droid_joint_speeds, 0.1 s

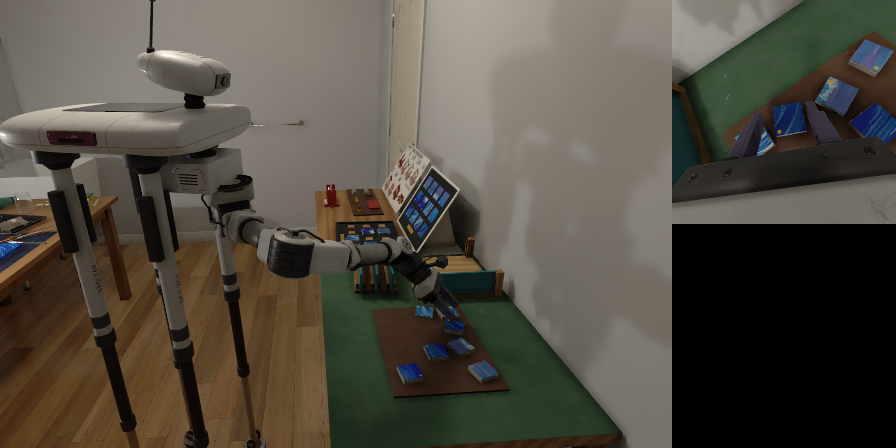R joints 49 95 -106 109 -138 61 85, 867 10 68, 71 -8 -70, -12 -99 0, 57. Torso joints 673. Base. Camera 781 -1004 725, -21 90 -38, 97 22 -2

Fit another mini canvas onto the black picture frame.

[-0.03, -0.05, -0.03, -0.11, -0.03, -0.06, -0.04, 0.48, -0.001, 0.000, 0.000, 0.00]
